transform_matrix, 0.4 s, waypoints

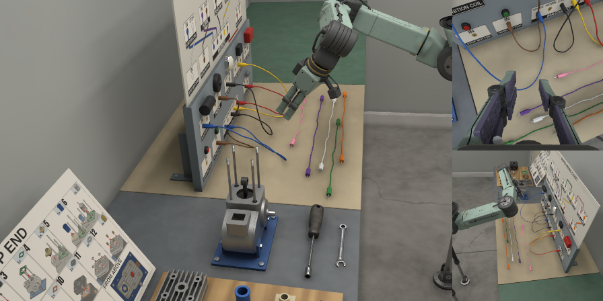R 679 274 192, 50 -20 -84, -38 -93 -1, 34. Base. Camera 513 1501 812, 24 -82 -52, -97 -23 -8
matrix: 0.777 -0.379 0.502 0.679 -0.324 -0.925 -0.197 0.274 0.540 -0.010 -0.842 0.192; gripper: 0.034
base: 0.000 0.000 0.000

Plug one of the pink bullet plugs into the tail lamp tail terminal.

matrix: 0.682 -0.668 0.297 0.678 -0.615 -0.744 -0.261 0.124 0.396 -0.005 -0.918 0.166
